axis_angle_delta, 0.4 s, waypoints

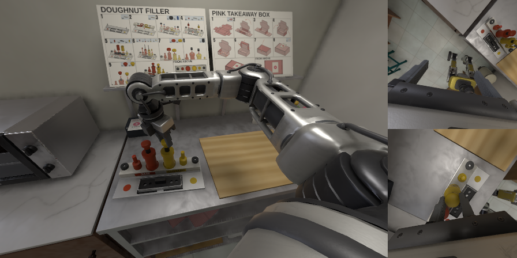R 451 -186 175, 5 -21 -98, -97 -24 0, 32. L 330 200 468, 0 0 -100, 0 -100 0, 110. Base. Head -38 36. Camera 109 -53 485, 64 -49 -59, -61 -79 0

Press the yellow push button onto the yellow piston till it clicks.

right position: 0.0 0.0 -1.7; rotation: 0.46 -0.89 0.08 0.1; gripper: 0.0
base: 0.0 0.0 0.0
head: 0.1 -0.1
